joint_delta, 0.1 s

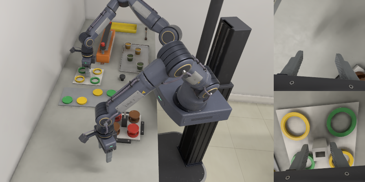R joints 35 53 27 89 -58 50 40, 504 -321 36, 0 0 -100, -28 -96 0, 44. L joints 13 41 -2 92 -27 44 19, 499 320 97, 0 0 -100, 26 -97 0, 66. Torso joints 573. Base. Camera 587 934 962, -23 -73 -65, -97 24 8

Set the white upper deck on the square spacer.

R500500500500500500500474 B500500500
